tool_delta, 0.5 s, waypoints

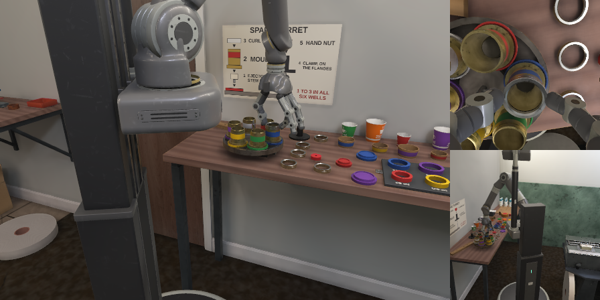R 168 336 1059, 1 100 3, 80 1 -60, 48, tips 0 -37 175, 30 95 176, 0 34 177, -30 95 176. Base. Camera 458, -1 39 92, 100 1 0

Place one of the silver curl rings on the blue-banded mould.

R500500487500500500510t500494500i500504498m500506500r500504498 B500500500
